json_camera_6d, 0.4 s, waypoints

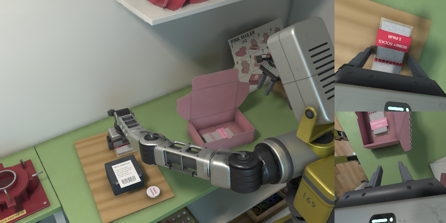R 423 -97 1502, -27 82 50, -39 -57 72, 44. L -195 136 1486, -13 55 82, 90 -29 33, 102. Base. Camera 1060, -2 -78 -63
{"right": {"position": [0.423, -0.097, 1.502], "rotation": [-0.880, -0.003, -0.475, -0.388, -0.572, 0.722], "gripper": 0.044}, "left": {"position": [-0.195, 0.136, 1.486], "rotation": [-0.422, -0.782, 0.460, 0.898, -0.289, 0.332], "gripper": 0.102}, "base": [0.000, 0.000, 0.000]}

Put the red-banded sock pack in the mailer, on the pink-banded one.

{"right": {"position": [0.423, -0.097, 1.502], "rotation": [-0.880, -0.003, -0.475, -0.388, -0.572, 0.723], "gripper": 0.044}, "left": {"position": [-0.195, 0.136, 1.486], "rotation": [-0.422, -0.781, 0.460, 0.898, -0.289, 0.333], "gripper": 0.074}, "base": [0.000, 0.000, 0.000]}
